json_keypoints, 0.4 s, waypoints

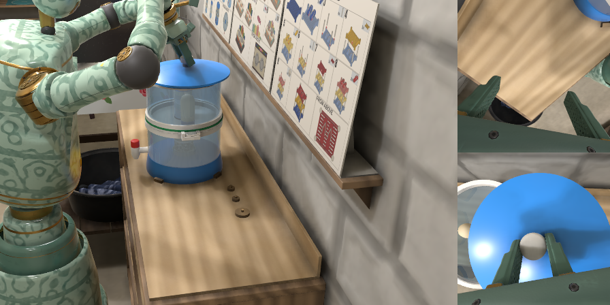R 460 -145 390, 42 13 -90, 29 -96 0, 33. L 476 281 249, 0 0 -100, -87 -49 0, 90. Base. Camera 222 -1633 848, 21 87 -44, 97 -23 2
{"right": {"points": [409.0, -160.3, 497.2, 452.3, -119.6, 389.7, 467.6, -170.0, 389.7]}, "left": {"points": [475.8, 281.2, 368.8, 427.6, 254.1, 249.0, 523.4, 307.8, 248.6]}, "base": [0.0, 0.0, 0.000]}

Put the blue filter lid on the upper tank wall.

{"right": {"points": [418.7, -60.4, 494.8, 464.3, -28.4, 386.4, 473.1, -70.3, 386.2]}, "left": {"points": [475.5, 281.7, 368.9, 427.3, 254.4, 249.1, 523.1, 308.2, 248.7]}, "base": [0.1, 0.1, 0.000]}
